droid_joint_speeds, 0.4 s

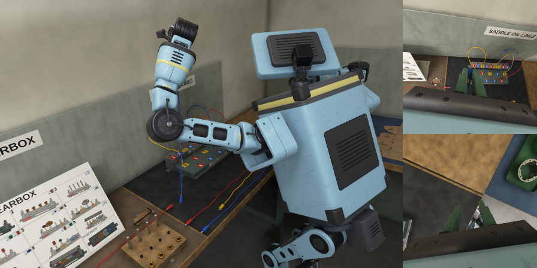R joints 143 70 -116 136 87 -85 -80, 381 -314 156, 15 -10 -98, -58 -82 -1, 40. L joints 164 70 -75 107 97 -115 -136, 383 415 532, 64 9 -77, 14 -99 0, 11. Torso joints 424. Base. Camera -524 823 760, 78 -46 -44, -54 -84 -8

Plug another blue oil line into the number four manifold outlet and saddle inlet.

[0.00, 0.00, 0.00, 0.00, 0.00, 0.00, 0.01, 0.64, 0.00, 0.00, 0.00, 0.00, 0.00, 0.00, 0.00, 1.00, 0.000, 0.000, 0.001, 0.011]
